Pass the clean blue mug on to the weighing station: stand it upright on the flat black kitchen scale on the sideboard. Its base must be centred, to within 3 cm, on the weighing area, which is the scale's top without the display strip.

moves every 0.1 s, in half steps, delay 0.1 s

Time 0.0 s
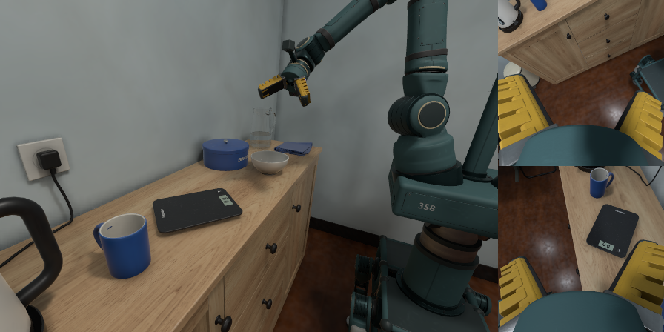C521 R522512410454563438416492554087e613432433 L614515282435562544574539555087e692448321

hold
R492506492
R481514480500502500500
R464526466498506500500
R452534450496508501500
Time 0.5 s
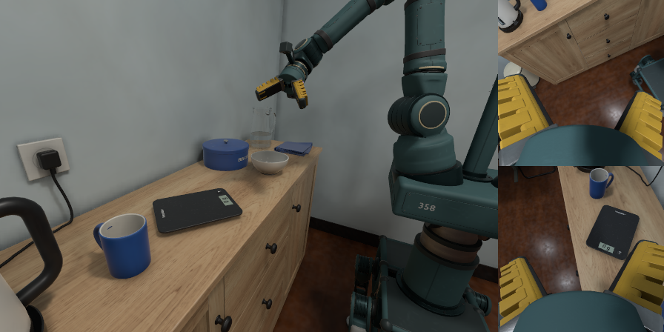C521 R519514408453563438417492555087e610432433 L614515282435562544574539555087e692448321

R443538440496508501500
R438542435496510501500
R435544430496512501500
R435544430496514501500
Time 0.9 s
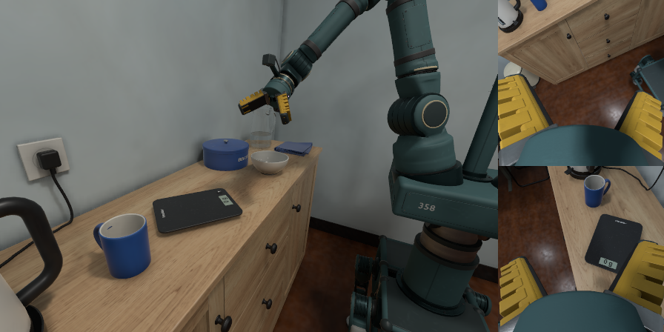C521 R507523395449561439421494561087e595435432 L614515282435562544574539555087e692448321

R434542428495514503500
R434544428495514503500
R435544430494514501500
R433544430494514501500
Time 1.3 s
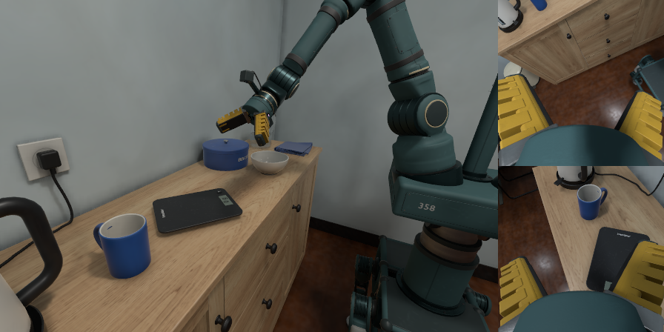C521 R493532379442558442427495568087e578441427 L614515282435562544574539555087e692448321

R433544432495514503500
R433544432495514503500
R433546432496514501500
R433548432496512501500
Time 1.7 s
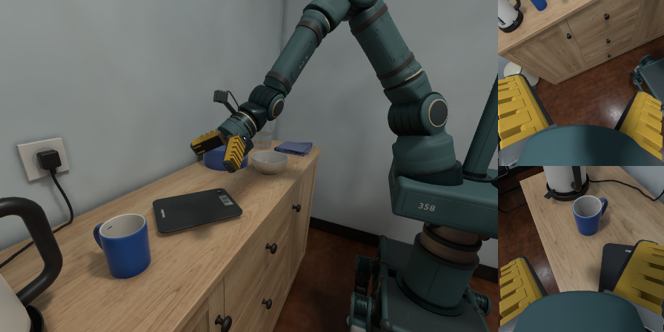C521 R479542364436555446434497575087e562450417 L614515282435562544574539555087e692448321

R437548438495512503500
R438550442495512503500
R444548450497510503500
R453542460499508502500
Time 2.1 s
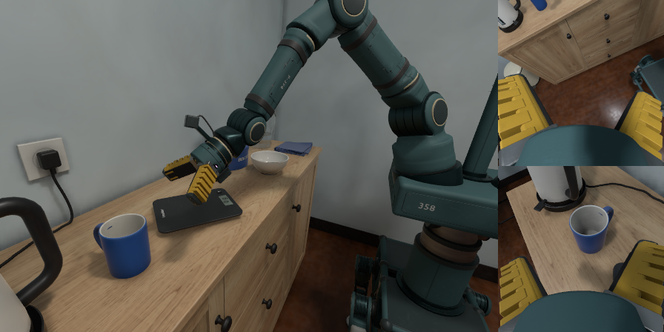C521 R466553351432553450440499580087e550463404 L614515282435562544574539555087e692448321

R464534474498506500500
R477524483498504500500
R488512493
R495504497
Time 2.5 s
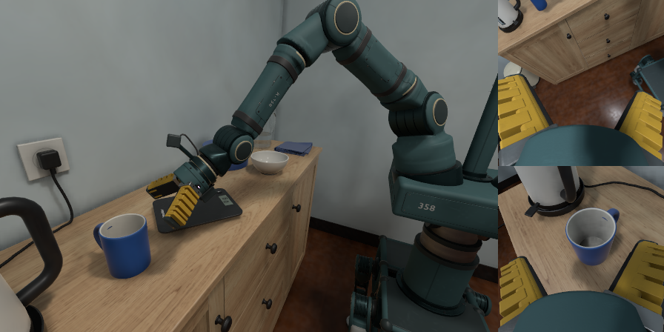C521 R459560346430553452443500582087e545472396 L614515282435562544574539555087e692448321

hold
hold
R498502500
R489512505
R477526508
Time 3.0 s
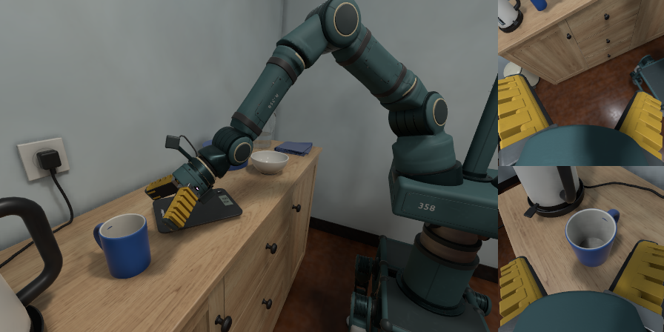C521 R459560346430552452443500582087e545473396 L614515282435562544574539555087e692448321

R467542500500498500500
R462550489500496500500
R460550481
R462544479500498500500
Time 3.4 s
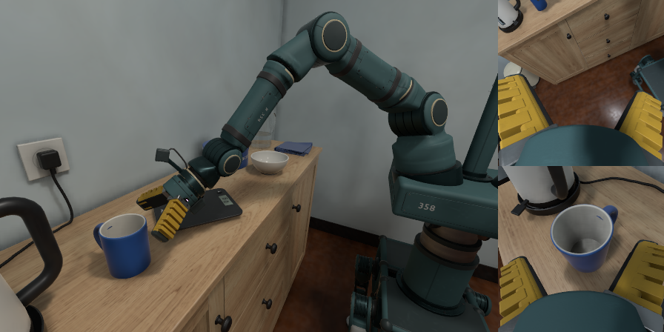C521 R452568345431553451442500582087e539482396 L614515282435562544574539555087e692448321

R467532477
R475520482
R482512486
R488508493
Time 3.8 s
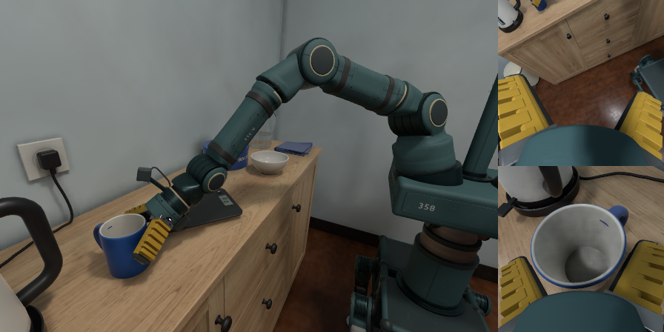C521 R445575341431553450441500581087e535493394 L614515282435562544574539555087e692448321

hold
R499502496
hold
hold
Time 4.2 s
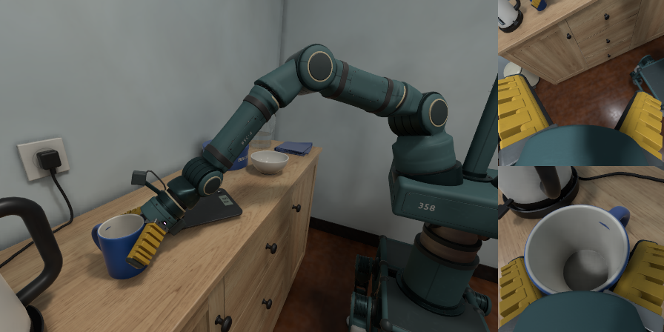C521 R444576340431553450442500581087e535496394 L614515282435562544574539555087e692448321

R500500500500500500460
R500500500500500500490
R500500498500500500460
R500500498500500500460
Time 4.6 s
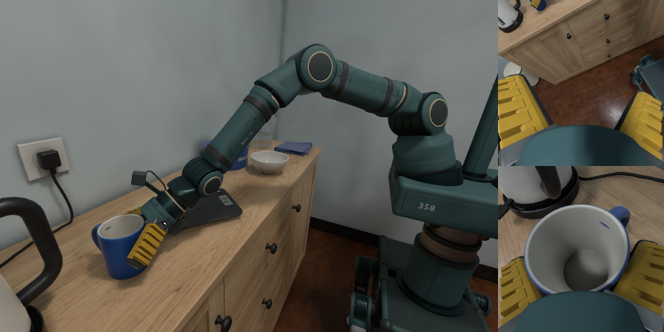C521 R444576340431553450441500581087e535496394 L614515282435562544574539555087e692448321

R500500500500500500460
R498500500500500500460
R498500500500500500490
R500502500500500500460
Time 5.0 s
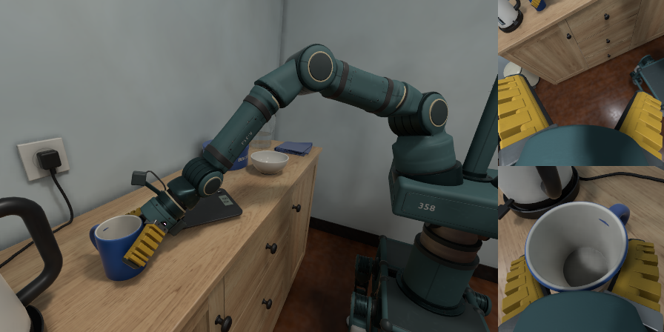C521 R444576340431552450441500581078e535496394 L614515282435562544574539555087e692448321

R500502500500500500490
R500500500500500500490
R500500500500500500490
R500500500500500500490
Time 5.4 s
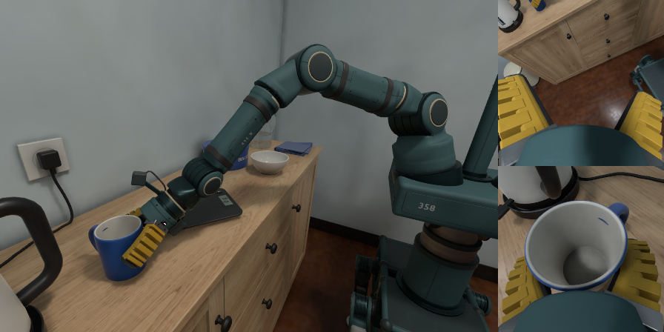C521 R444576340431552450442500581072e535496393 L614515282435562544574539555087e692448321

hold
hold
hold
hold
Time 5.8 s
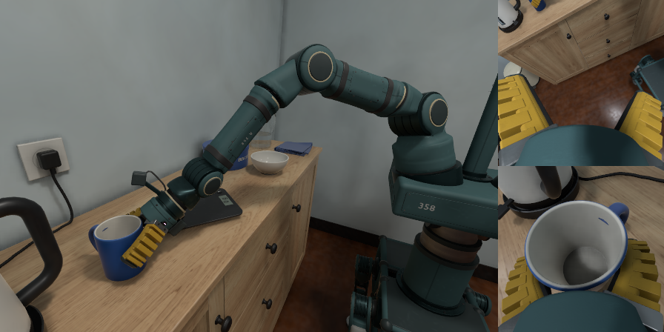C521 R444576340431552450441500581072e535496393 L614515282435562544574539555087e692448321

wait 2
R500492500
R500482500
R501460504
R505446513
